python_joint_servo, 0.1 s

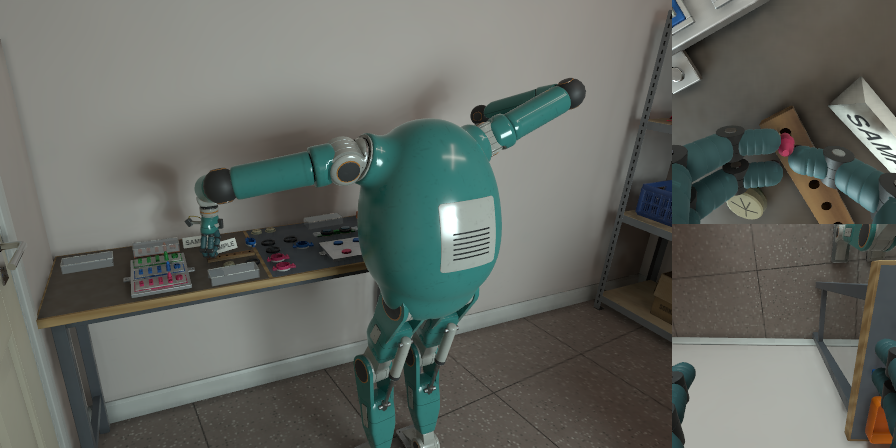R joints 72 127 -71 137 105 -69 -62, 251 -422 221, 0 -1 -100, 0 100 -1, 126, tips 0 -75 146, 12 74 147, -12 74 147. L joints 31 80 -35 84 -97 72 -24, 408 533 22, 1 0 -100, 84 -54 1, 4, tips 0 12 129, 12 -10 130, -12 -8 130. Torso joints 471. Base. Camera -1058 795 722, 83 -41 -38, -44 -90 1
right.servo_j([1.255, 2.213, -1.232, 2.395, 1.835, -1.208, -1.075])
right.gripper.move(0.126)
right.move_thumb(0.000, -0.075, 0.146)
right.move_index(0.012, 0.074, 0.147)
right.move_middle(-0.012, 0.074, 0.147)
left.servo_j([0.541, 1.399, -0.616, 1.467, -1.701, 1.253, -0.424])
left.gripper.move(0.004)
left.move_thumb(0.000, 0.012, 0.129)
left.move_index(0.012, -0.010, 0.130)
left.move_middle(-0.012, -0.008, 0.130)
torso.move(0.471)
base.move(0.000, 0.000, 0.000)

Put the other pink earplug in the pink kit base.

left.servo_j([0.544, 1.416, -0.609, 1.480, -1.688, 1.265, -0.420])
left.gripper.move(0.001)
left.move_thumb(0.000, 0.011, 0.129)
left.move_index(0.012, -0.009, 0.130)
